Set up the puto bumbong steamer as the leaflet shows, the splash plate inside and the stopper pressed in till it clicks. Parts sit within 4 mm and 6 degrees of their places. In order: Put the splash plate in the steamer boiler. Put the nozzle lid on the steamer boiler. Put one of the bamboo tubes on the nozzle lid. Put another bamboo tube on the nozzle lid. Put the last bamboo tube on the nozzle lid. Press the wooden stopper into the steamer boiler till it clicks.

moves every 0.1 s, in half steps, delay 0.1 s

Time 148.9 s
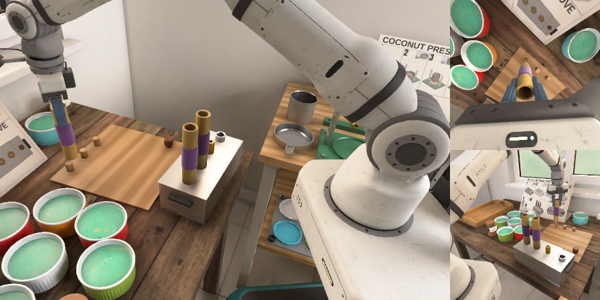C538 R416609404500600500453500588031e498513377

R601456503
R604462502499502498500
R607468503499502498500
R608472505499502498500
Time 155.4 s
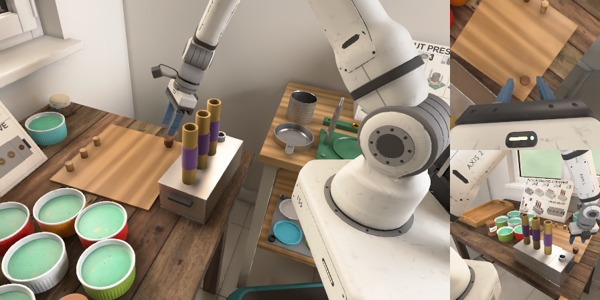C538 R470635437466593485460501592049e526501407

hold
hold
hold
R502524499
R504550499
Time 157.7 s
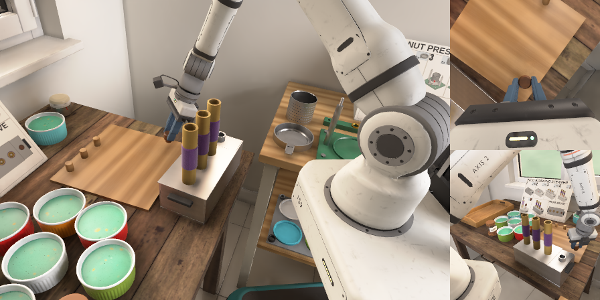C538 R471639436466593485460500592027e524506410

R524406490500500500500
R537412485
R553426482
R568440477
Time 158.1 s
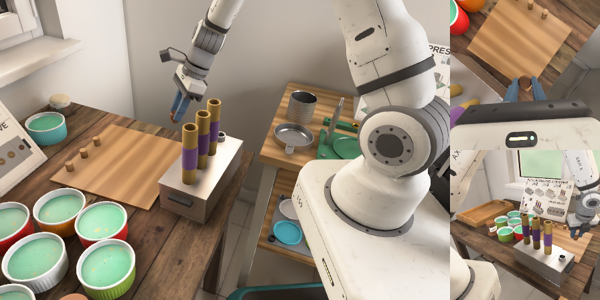C538 R476622435466593485460500592027e534492401

R581460472
R590478467
R592494466
R589504469
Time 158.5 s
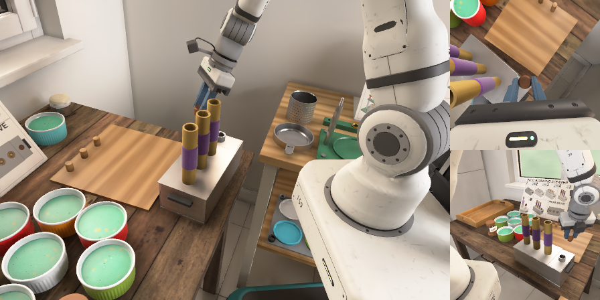C538 R495612428465593485460500592027e546481394

R568518477
R543526485
R521522493
hold
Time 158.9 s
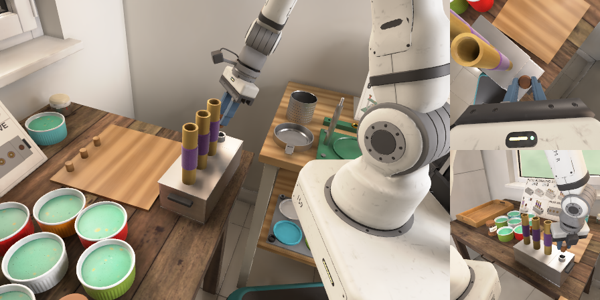C538 R508615424465593485460500592027e552479393

hold
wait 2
R500500500
hold
hold
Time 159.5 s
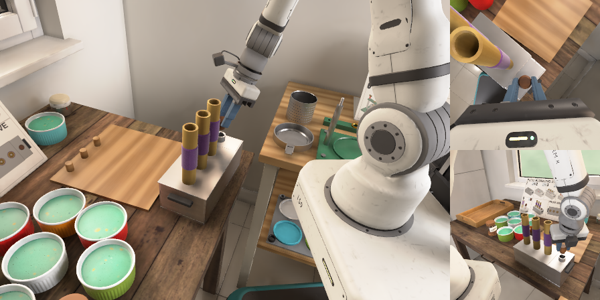C538 R508616424466593485460500592027e552479394

R500514500
R502526499
R501528502
R501524502
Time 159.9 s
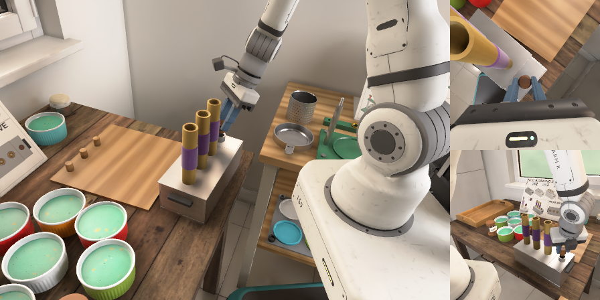C538 R509620423466593485460500592027e551480396

R500522500
R500522500
R500522500
R502522499
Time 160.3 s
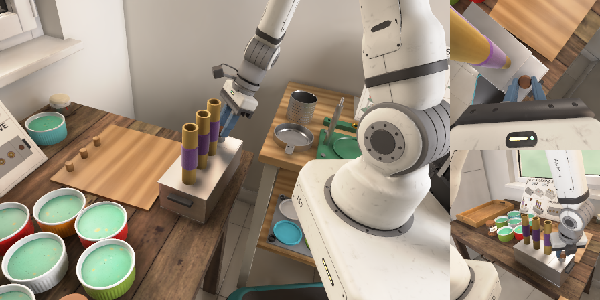C538 R508624424465592485460500592027e549483400

R502522499
R502518499
hold
hold
R500506500
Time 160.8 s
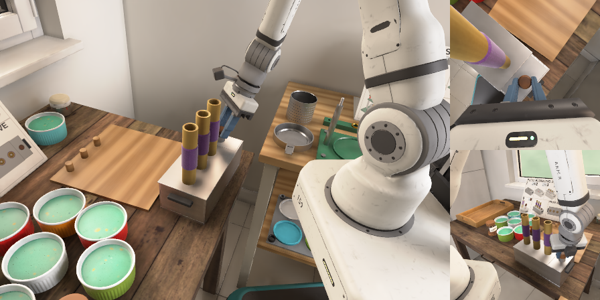C538 R509625424464592485460500592027e548484401

R500498500
hold
R500496500
hold
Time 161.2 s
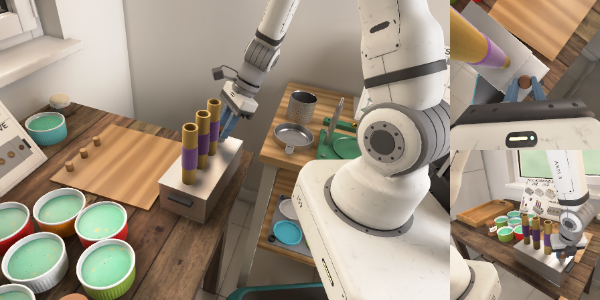C538 R509625424465593485460500592027e548484401

hold
R500500500
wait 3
R500500500500500500524
hold
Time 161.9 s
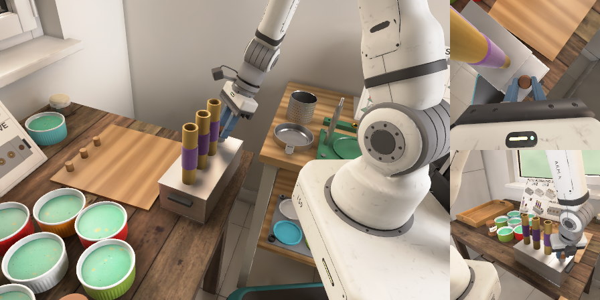C538 R509625424465593485460500592027e548484401

hold
hold
hold
hold
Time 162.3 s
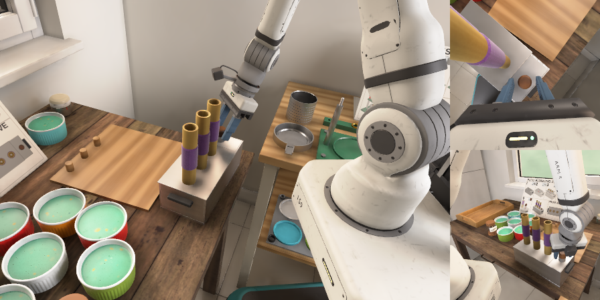C538 R509625424465593485460500592050e548484401

R503492501
R510472503
R519452506
R527434512
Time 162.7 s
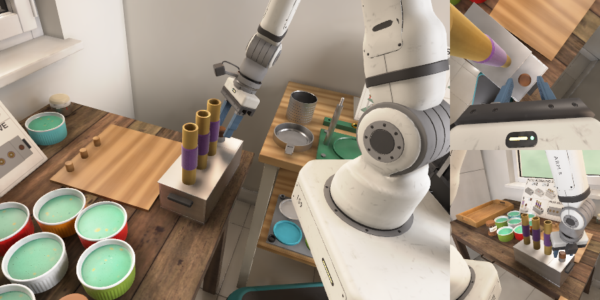C538 R510621424465593485460500592051e550483399

R532424514
R534420514
R534426512
R527440512
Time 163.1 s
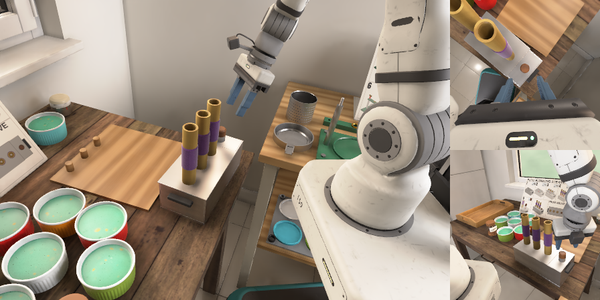C538 R517605427465593485460500592051e560474388

R518460509
R508480504
R503494501
hold
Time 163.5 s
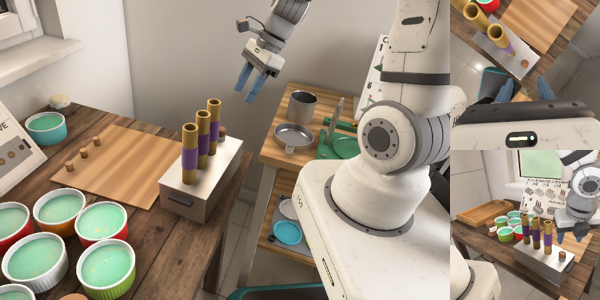C538 R520597429466593485460500592051e565471382

hold
hold
hold
hold
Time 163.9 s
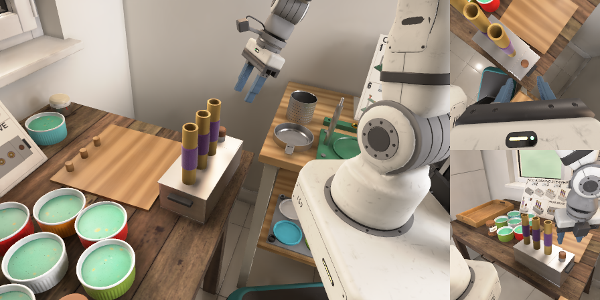C538 R520597429466593485460500592051e565471382

hold
hold
hold
hold
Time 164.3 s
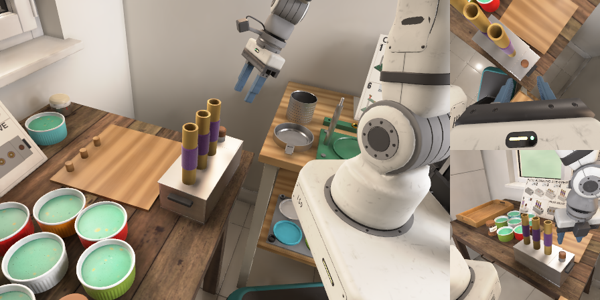C538 R520597429466593485460500592051e565471382

done
